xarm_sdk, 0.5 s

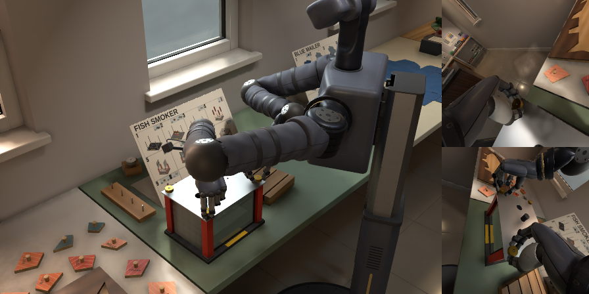R 264 110 186, 0 0 -100, 85 53 1, 18, tips 15 29 124, 24 62 125, 6 62 125, -10 43 56, -22 42 51. L 353 311 185, -1 0 -100, 53 -85 0, 18, tips 15 -29 124, 24 -62 126, 6 -63 126, -10 -42 56, -22 -42 51. Base. Camera -74 1307 1062, 30 -79 -53, -94 -35 -1
right.set_servo_cartesian([263.8, 109.7, 186.1, 179.7, -0.1, 121.7])
right.set_gripper_position(157)
right.move_thumb(15.0, 29.2, 124.2)
right.move_index(24.3, 62.0, 125.4)
right.move_middle(6.3, 61.8, 125.5)
right.move_ring(-10.1, 43.2, 55.7)
right.move_little(-21.9, 41.6, 51.3)
left.set_servo_cartesian([353.1, 311.4, 184.8, -180.0, 0.5, 32.3])
left.set_gripper_position(156)
left.move_thumb(15.5, -29.5, 124.3)
left.move_index(24.0, -61.6, 125.8)
left.move_middle(5.8, -62.6, 125.5)
left.move_ring(-10.4, -42.5, 56.1)
left.move_little(-22.1, -41.5, 50.8)
base.move(0.0, 0.0, 0.0)

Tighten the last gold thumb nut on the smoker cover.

right.set_servo_cartesian([263.6, 109.2, 186.0, 179.8, 0.1, 150.9])
right.set_gripper_position(244)
right.move_thumb(15.2, 23.5, 124.7)
right.move_index(24.6, 68.3, 125.9)
right.move_middle(6.3, 68.4, 125.8)
right.move_ring(-10.4, 42.7, 55.8)
right.move_little(-21.5, 41.5, 51.3)
left.set_servo_cartesian([351.5, 310.7, 185.2, -180.1, 0.2, 61.3])
left.set_gripper_position(240)
left.move_thumb(15.3, -24.0, 124.5)
left.move_index(24.4, -68.2, 126.0)
left.move_middle(5.9, -68.6, 125.9)
left.move_ring(-10.6, -42.7, 55.9)
left.move_little(-21.8, -41.5, 50.6)
